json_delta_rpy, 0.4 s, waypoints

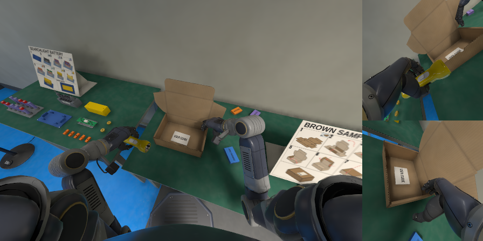R 413 -142 121, 0 0 -100, 85 53 0, 75, tips 15 2 125, 21 92 126, 4 92 125, -12 92 122, -28 94 107. L 363 218 152, 28 -13 -95, -87 40 -30, 31, tips 15 -25 124, 21 -71 125, 4 -71 125, -13 -71 122, -27 -69 109. Base. Head 0 53. Camera 106 1 645, 61 0 -80, 0 -100 0

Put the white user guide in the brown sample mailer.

{"right": {"position": {"x": -24.0, "y": -79.0, "z": 0.3}, "rotation": {"roll": -0.2, "pitch": 0.3, "yaw": 27.8}, "grip": 0.79, "thumb": {"thumb_x": 0.1, "thumb_y": 0.0, "thumb_z": 0.0}, "index": {"index_x": 0.0, "index_y": 0.2, "index_z": 0.0}, "middle": {"middle_x": 0.0, "middle_y": 0.2, "middle_z": 0.0}, "ring": {"ring_x": 0.0, "ring_y": 0.2, "ring_z": 0.0}, "little": {"little_x": 0.0, "little_y": 0.2, "little_z": 0.4}}, "left": {"position": {"x": 45.5, "y": -82.5, "z": -6.3}, "rotation": {"roll": 0.6, "pitch": 0.7, "yaw": 2.3}, "grip": 0.17, "thumb": {"thumb_x": 1.0, "thumb_y": -17.0, "thumb_z": -5.0}, "index": {"index_x": 0.2, "index_y": 9.8, "index_z": -2.5}, "middle": {"middle_x": 0.1, "middle_y": 3.3, "middle_z": -0.9}, "ring": {"ring_x": 0.7, "ring_y": 3.0, "ring_z": -0.7}, "little": {"little_x": 0.0, "little_y": -0.5, "little_z": 0.0}}, "head": {"pan": -0.2, "tilt": 0.0}}
